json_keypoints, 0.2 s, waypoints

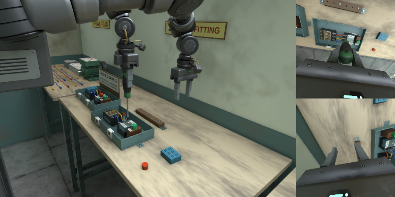R 618 -150 981, 0 0 -100, -100 -7 0, 54. L 407 -52 1041, 1 0 -100, 2 -100 0, 34. Camera 73 -736 1272, 50 78 -36, 85 -53 2
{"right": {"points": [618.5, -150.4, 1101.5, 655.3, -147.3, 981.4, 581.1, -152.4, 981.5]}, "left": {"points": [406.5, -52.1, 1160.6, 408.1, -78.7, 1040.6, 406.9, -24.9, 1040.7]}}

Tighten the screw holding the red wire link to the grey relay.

{"right": {"points": [618.3, -149.7, 1101.8, 655.1, -146.6, 981.7, 580.9, -151.8, 981.8]}, "left": {"points": [406.1, -51.9, 1162.7, 411.7, -60.0, 1042.7, 401.7, -42.1, 1042.7]}}
